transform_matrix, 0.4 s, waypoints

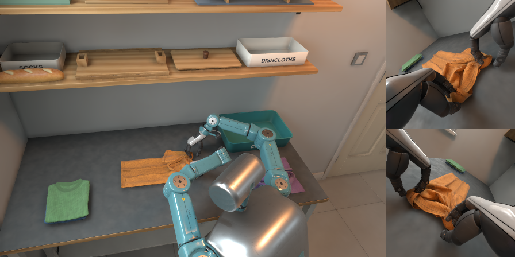R 635 -231 828, -15 9 -98, 51 86 0, 22, tips 15 29 124, 21 67 125, 4 65 125. L 529 -143 827, 11 -13 -99, -77 -64 0, 21, tips 15 -29 124, 21 -65 125, 4 -65 126. Base. Camera -97 612 1950, 51 -57 -64, -70 -71 7
right matrix: -0.849 0.506 -0.152 0.635 0.498 0.863 0.091 -0.231 0.177 0.001 -0.984 0.828; gripper: 0.022; thumb: 0.015 0.029 0.124; index: 0.021 0.067 0.125; middle: 0.004 0.065 0.125
left matrix: 0.633 -0.766 0.109 0.529 -0.755 -0.642 -0.132 -0.143 0.171 0.002 -0.985 0.827; gripper: 0.021; thumb: 0.015 -0.029 0.124; index: 0.021 -0.065 0.125; middle: 0.004 -0.065 0.126
base: 0.000 0.000 0.000

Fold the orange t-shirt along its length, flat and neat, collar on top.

right gripper: 0.021; thumb: 0.015 0.028 0.124; index: 0.021 0.065 0.126
left matrix: 0.633 -0.767 0.108 0.529 -0.755 -0.642 -0.133 -0.143 0.171 0.002 -0.985 0.827; thumb: 0.015 -0.028 0.124
base: -0.022 -0.032 0.000
